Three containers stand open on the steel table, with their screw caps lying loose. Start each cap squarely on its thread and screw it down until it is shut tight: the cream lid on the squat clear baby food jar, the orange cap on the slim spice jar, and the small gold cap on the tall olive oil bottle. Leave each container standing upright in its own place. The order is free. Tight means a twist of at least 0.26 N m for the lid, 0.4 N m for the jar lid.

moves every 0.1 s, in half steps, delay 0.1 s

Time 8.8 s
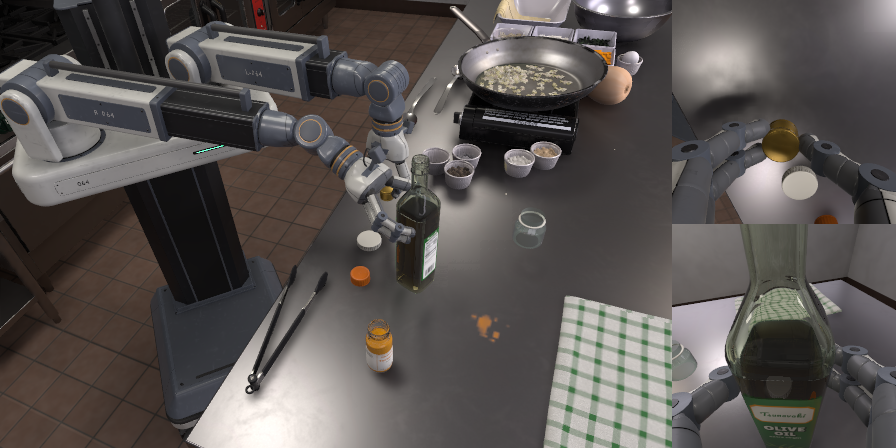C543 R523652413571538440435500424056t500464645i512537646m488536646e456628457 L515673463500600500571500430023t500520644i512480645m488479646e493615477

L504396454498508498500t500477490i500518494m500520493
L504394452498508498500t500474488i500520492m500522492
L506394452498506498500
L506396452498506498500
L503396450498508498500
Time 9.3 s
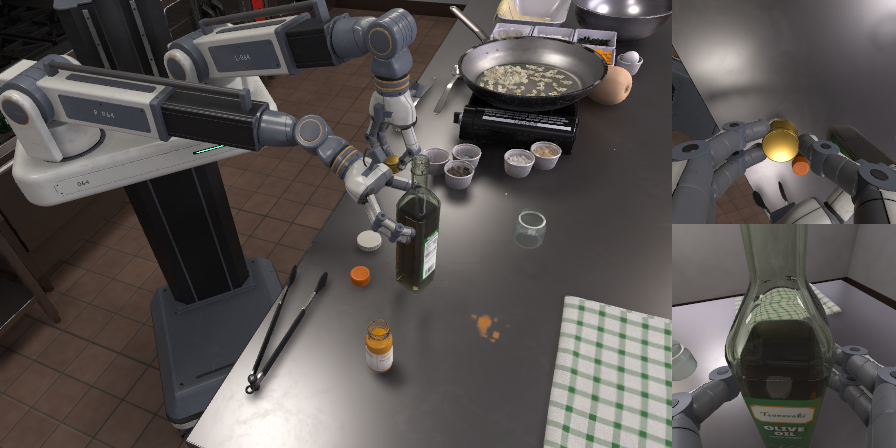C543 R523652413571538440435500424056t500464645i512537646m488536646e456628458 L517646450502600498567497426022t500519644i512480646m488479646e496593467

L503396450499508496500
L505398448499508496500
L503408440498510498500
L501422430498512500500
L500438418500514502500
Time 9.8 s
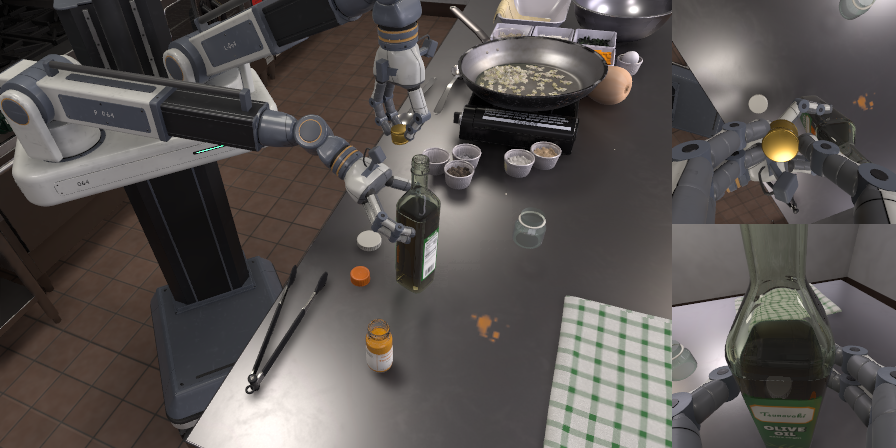C543 R523652413571538440435500424056t500464645i512537646m488536646e456628458 L519620435504600497561495421022t500519644i512480646m488479646e499570454

L500452408502514502500
L501462410502514502500
L499470422500512502500
L498480445500510500500
L497486466500506500500
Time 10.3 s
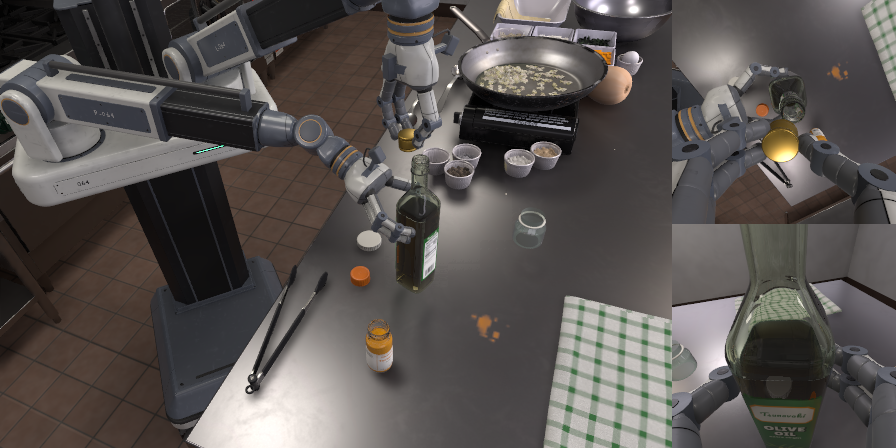C543 R523652413571538440435500424056t500464645i512537646m488536646e456628458 L520609412502600498550498414022t500519644i512480646m488479646e503558432

L497492484
hold
R497496503
hold
hold
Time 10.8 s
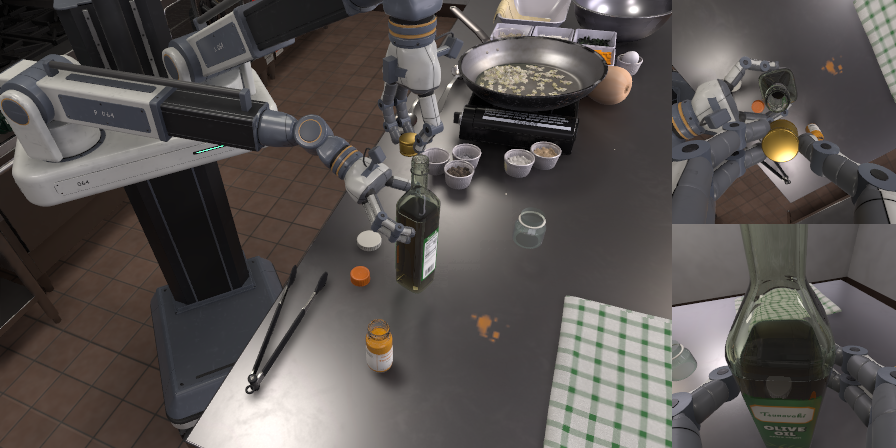C543 R523652413571538440435500424056t500464645i512537646m488536646e456628458 L520608409502600498549498413022t500519644i512480646m488479646e503557427

hold
hold
L497494503
hold
hold
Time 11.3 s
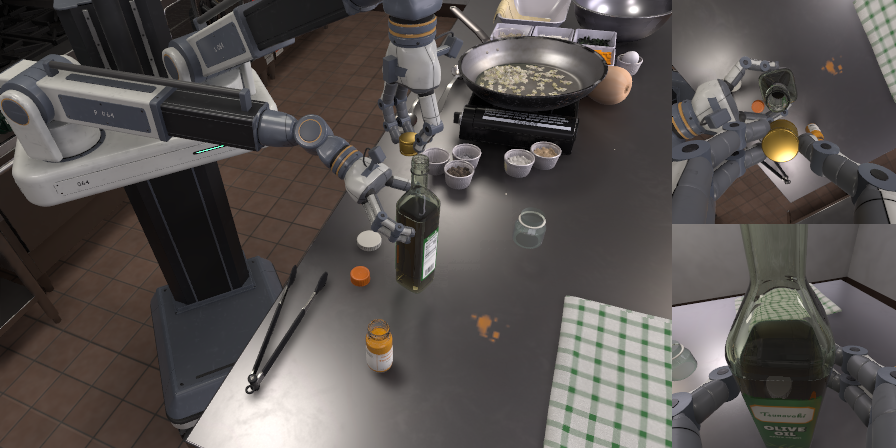C543 R523652413571538440435500424056t500464645i512537646m488536646e456628458 L520608409502600498549498413022t500519644i512480646m488479646e503557428

hold
L502504508498500498500
L507510513495498497500
L513518520495496495500
L517522523492494493500
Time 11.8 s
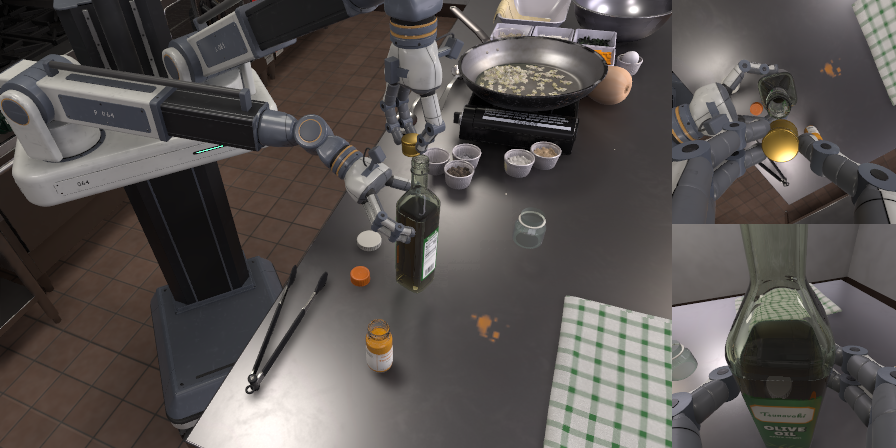C543 R523652413571538440435500424056t500464645i512537646m488536646e456628458 L521610411503600496550495413022t500519644i512480646m488479646e503558430

L513522520495496495500
L505520511497498497500
L501514504
L498506500
L500500498
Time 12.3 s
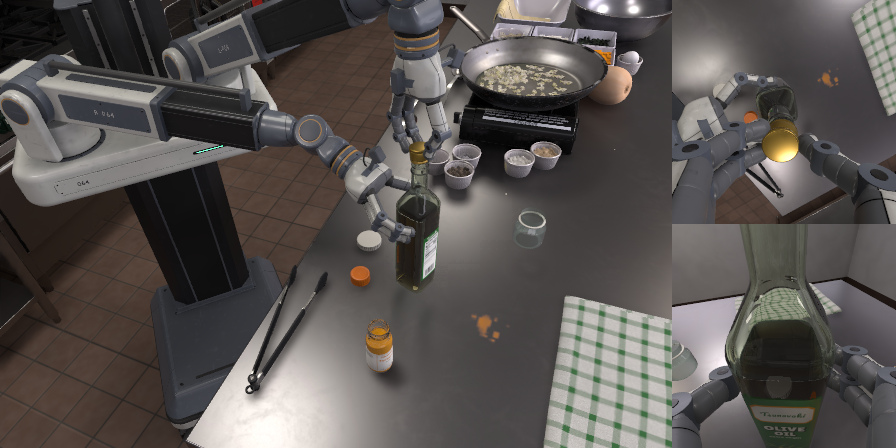C543 R523652413571538440435500424056t500464645i512537646m488536646e456628458 L524616414506600493552491415022t500519644i512480646m488479646e504564435

L500498498
L500498498
L500498498502500502500
L500498498505500503500
L500498498505500505500
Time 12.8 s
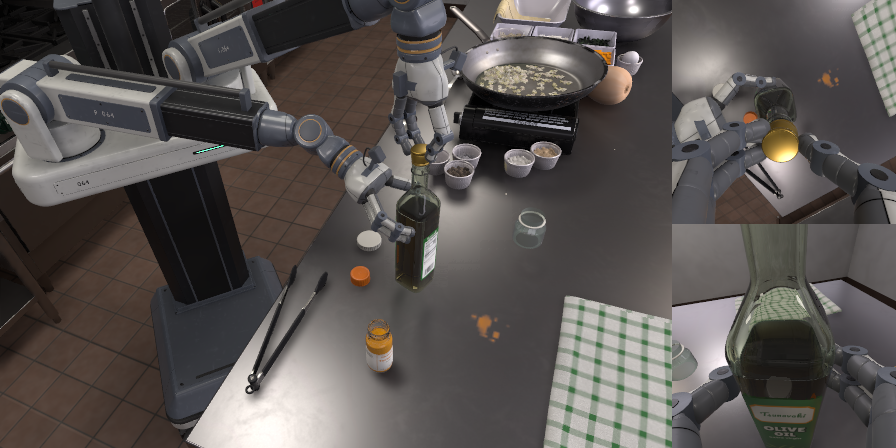C543 R523652413571538440435500424056t500464645i512537646m488536646e456628458 L525616413505600494552492415022t500519644i512480646m488479646e504564434

L500500500506500507500
L500500500508500507500
L498500500505500505500
L496500501503500503500
L495500503
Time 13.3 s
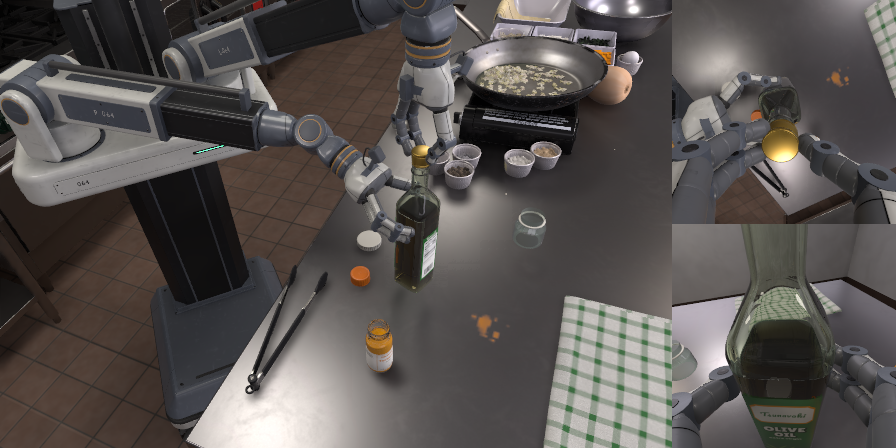C543 R523652413571538440435500424056t500464645i512537646m488536646e456628458 L525617413500600500552500415022t500519644i512480646m488479646e508565430

L497500503
L497498503
Lt500476489i500521492m500523491
hold
hold
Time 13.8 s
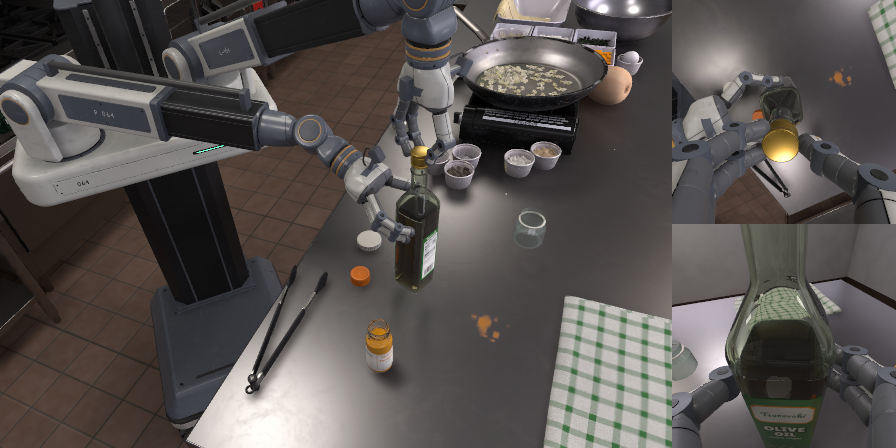C543 R523652414571538440435500424056t500464645i512537646m488536646e456628458 L525618413500600500552500415022t500519644i512480646m488479646e508565430

L498498500
L498500500
L496502501
L497502503
L497502503
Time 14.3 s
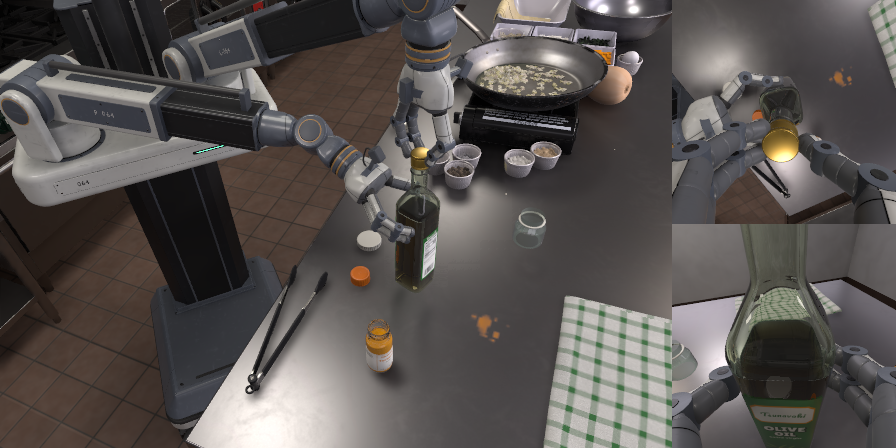C543 R523652413571538440435500424056t500464645i512537646m488536646e456628458 L525618413500600500552500415022t500519644i512480646m488479646e508566430

L498502500
L498502500500512500500
L496500501500532498500
L496500501500558498500
L496498501500584498500
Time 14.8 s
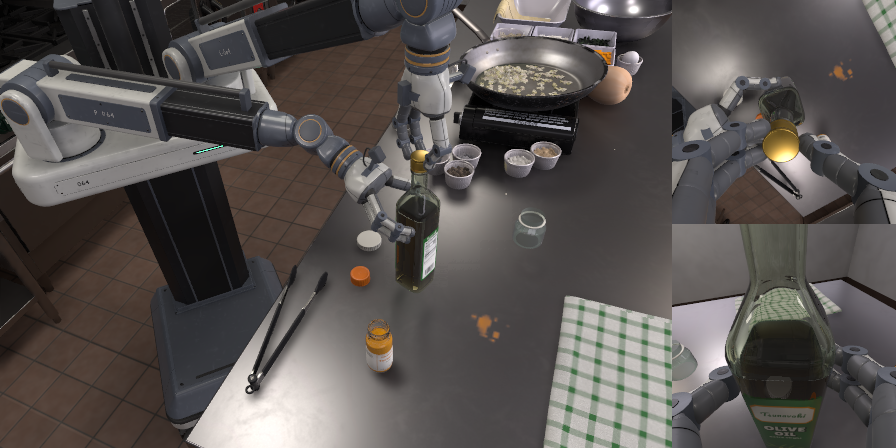C543 R523652413571538440435500424056t500464645i512537646m488536646e456628458 L524620413500600500537500407022t500520644i512481646m488480646e508567430

L496500501500600500500
L494502501500606500500
L494500501498606498500
L495500503498604498500
L497500503500604500500
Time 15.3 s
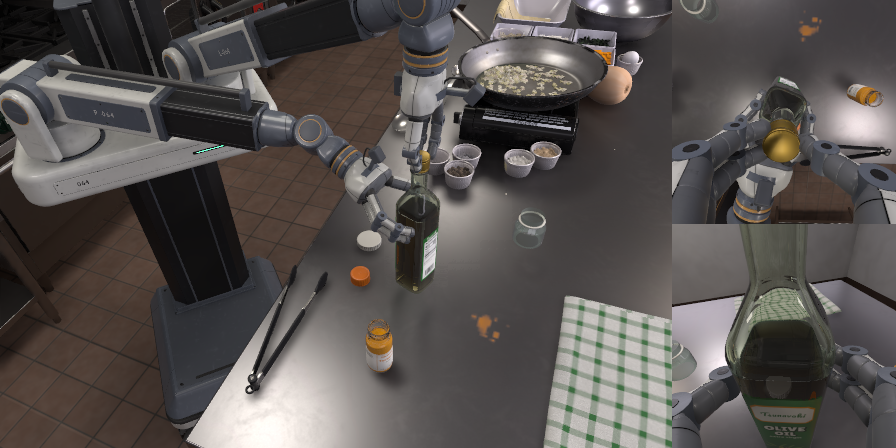C543 R523652413571538440435500424056t500464645i512537646m488536646e456628458 L524620413500600500448500415022t500520644i512481646m488480646e507567430

L497500503500606500500
L497500503498606500500
L497500505498606500500
L497500505500604498500
L497498505500604498500
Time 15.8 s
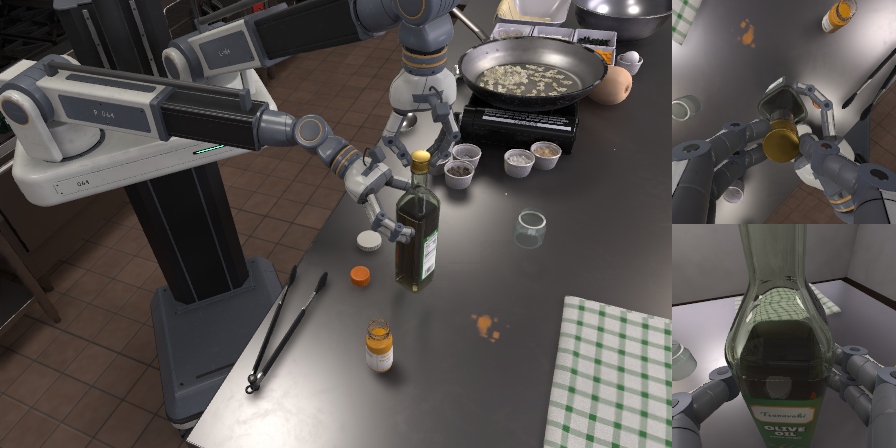C543 R523652413571538440435499424056t500464645i512537646m488536646e456628458 L524620414500600500400500495022t500520644i512481646m488480646e507567431

L499498504500606500500
L499500504500606500500
L499500504500604500500
L501498504500604500500
L501500504500606500500
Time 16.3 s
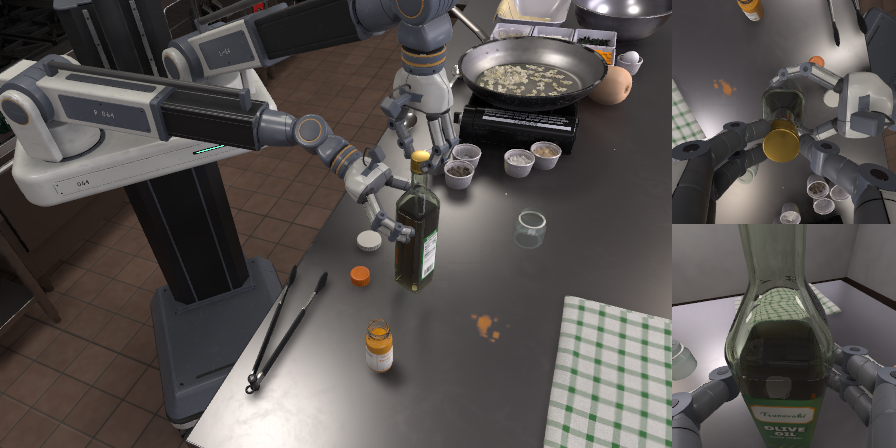C543 R523652414571538440435499424056t500464645i512537646m488536646e456628458 L524620414500600500440500580022t500520644i512481646m488480646e507567431

L500500502500606500500
L500498502500604498500
L500500502500592498500
L500500502502574500500
L500500500502556500500
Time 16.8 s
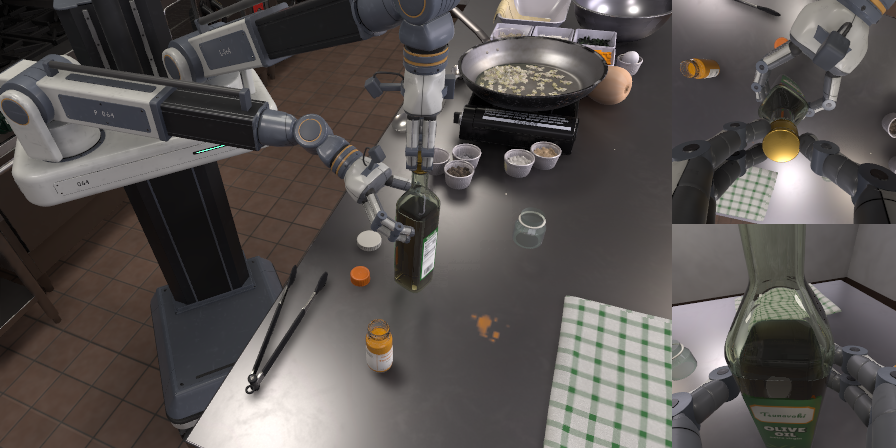C543 R523652414570538440435499424056t500464645i512537646m488536646e456628458 L524620415500600500526500596022t500520644i512481646m488480646e508567432

L500498500500544500500
L498500500500538498500
L498500500500534498500
L498498500502534500500
L500500500502534500500
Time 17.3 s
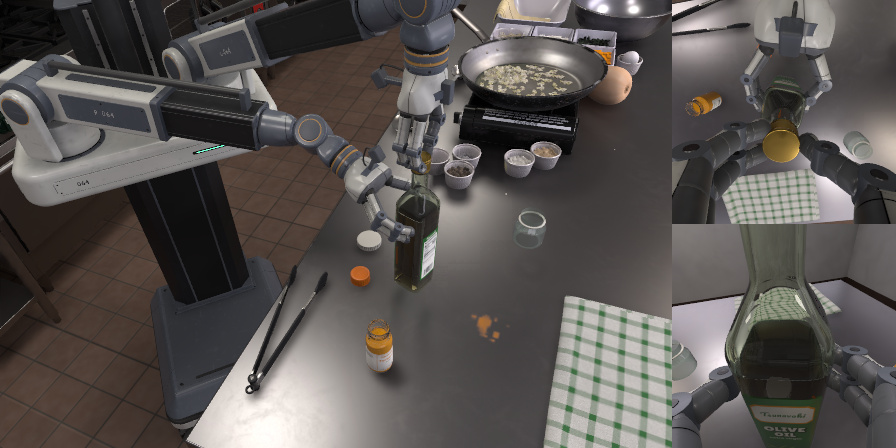C543 R523652413570538440435499424056t500464645i512537646m488536646e456628458 L524620414500600500561501579022t500520644i512481646m488480646e508568432

L500500500500534498500
L498500502500536498500
L498498502500536500500
L498500500500534500500
L500500500500528498500
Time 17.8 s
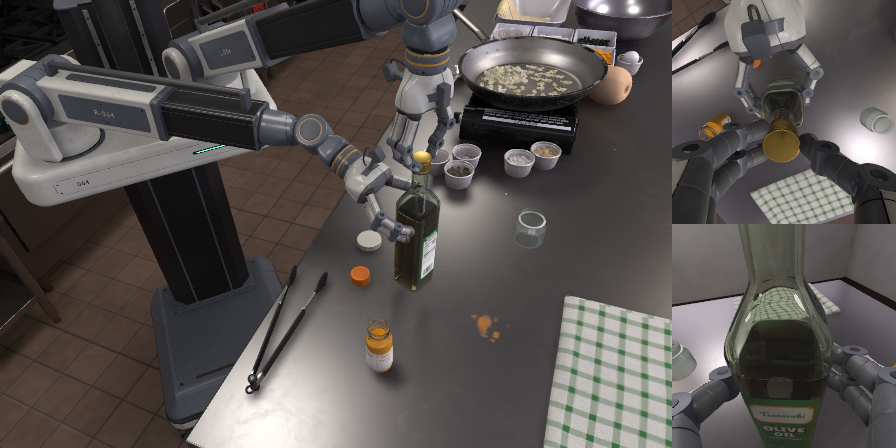C543 R523652413570538440435499424056t500464645i512537646m488536646e456628458 L525620414499600500583501556022t500520644i512481646m488480646e508568431

L498500500502522498500
L498500500502516500500
R498498500500500500500 L498496500500500500500t500475488i500521491m500520492
hold
hold
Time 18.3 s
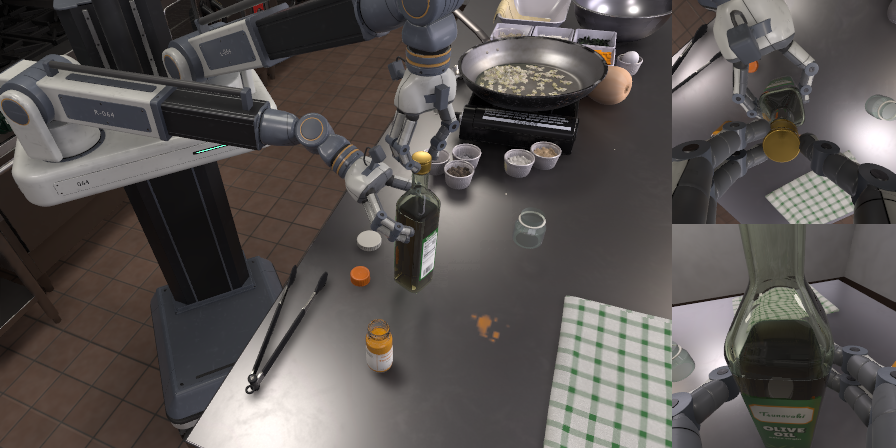C543 R523652413569538439434499425056t500464645i512537646m488536646e457628458 L525620414499600500588501547022t500520644i512481646m488480645e508567431

hold
hold
hold
hold
L498498502502500498500
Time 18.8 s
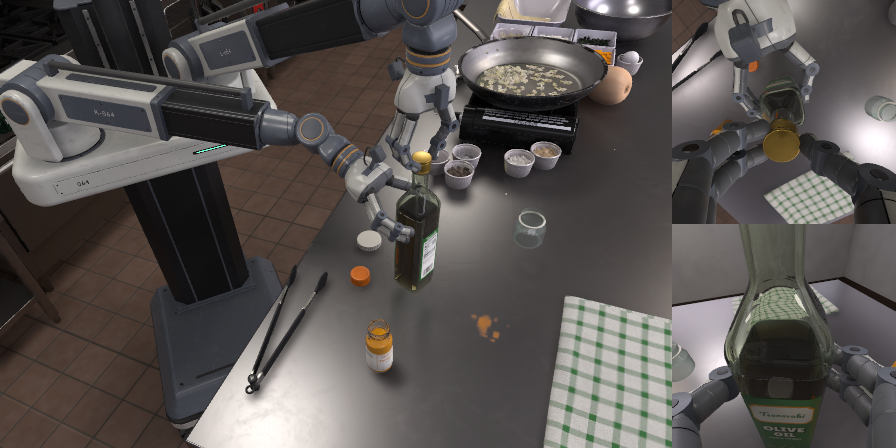C543 R523652413569538439434499425056t500464645i512537646m488536646e457628458 L525620414499600500588501547022t500520644i512481646m488480645e508567431

Rt500528492i500477495m500478495 Lt500476489i500520492m500519493
Rt500522495i500482497m500483497 Lt500479491i500517493m500517494
Rt500515497i500488498m500488498 L498498500t500485494i500513495m500512496
Rt500505500i500496500m500496500 Lt500495498i500505499m500504499
Rt500499500i500501500m500501500 Lt500501500i500499500m500499500
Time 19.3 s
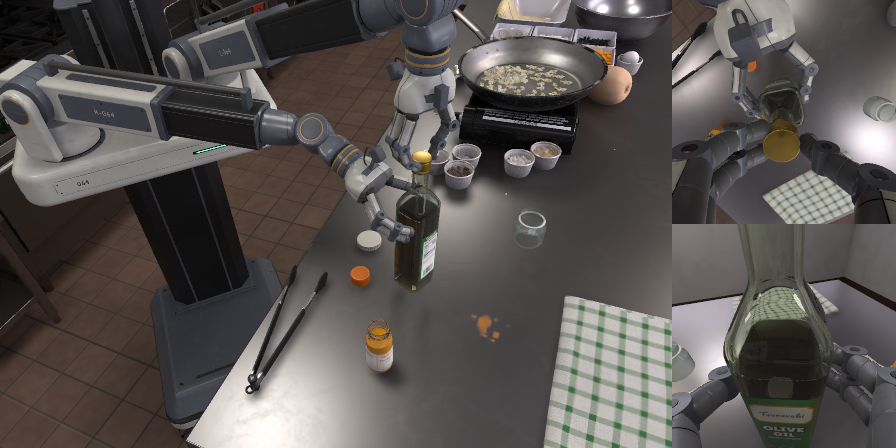C543 R523652413569538439434499425057t500463645i512537646m488536646e457628458 L525620414500600500588500548023t500520645i512480645m488480646e508568431

Rt500499500i500502500m500502500 Lt500502500i500498500m500498500
Rt500498499i500503500m500503500 L498498500500502500500i500498500m500498500
Ri500503500m500503500
Rt500498500
Ri500501500m500501500
